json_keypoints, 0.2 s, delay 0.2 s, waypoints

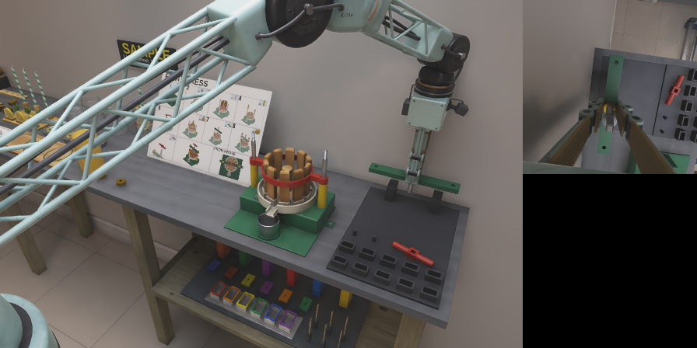R 952 -497 110, 1 0 -100, -100 0 -1, 30. Camera -55 -586 737, 72 41 -56, 48 -88 -2
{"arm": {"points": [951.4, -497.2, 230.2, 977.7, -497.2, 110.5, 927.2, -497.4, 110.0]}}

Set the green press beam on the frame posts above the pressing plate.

{"arm": {"points": [933.7, -465.6, 270.7, 956.2, -465.6, 150.7, 910.4, -465.8, 150.8]}}
